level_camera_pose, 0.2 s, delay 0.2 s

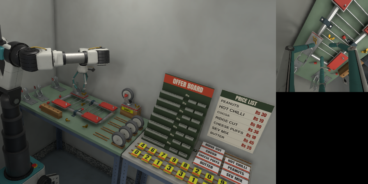R -345 850 1636, -6 100 3, -40 0 -92, 59, tips 0 -37 200, 31 18 200, -31 17 199. Base. Camera 981, 6 45 89, 99 -13 0
R414713659494600503460500408059t500500500i500500500m500500500 B500500500

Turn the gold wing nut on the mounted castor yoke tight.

R417721657481598508551517416060i501500500m499500500
